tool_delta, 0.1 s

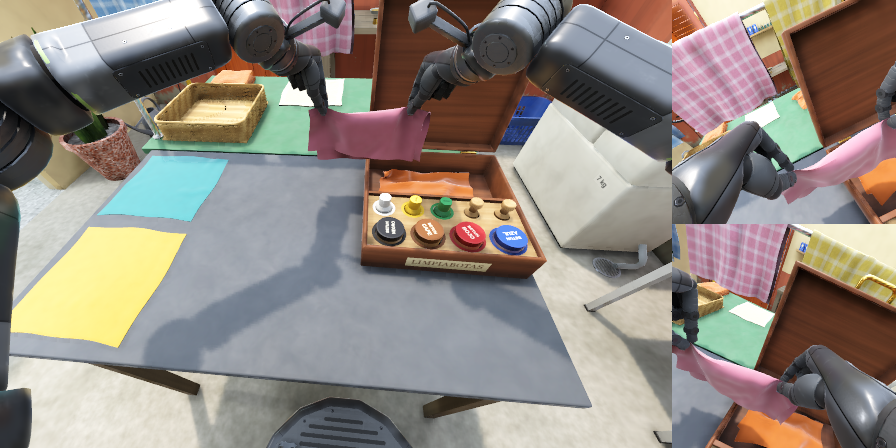R 144 244 489, -26 95 19, 10 -17 98, 0, tips 16 52 123, 15 66 125, 7 46 64, -10 43 56, -22 42 51. L -29 243 523, 29 95 14, -10 17 -98, 0, tips 15 -31 125, 19 -44 123, 6 -45 63, -10 -43 56, -22 -42 51. Base. Head 5 42. Camera 1282, -1 77 64, 100 1 0

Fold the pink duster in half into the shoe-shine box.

R463499488499500500501t502520490i504477492m500499500r500500500l500500500 L537501510501500500500t500488497i501506498m500500500r500500500l501501500
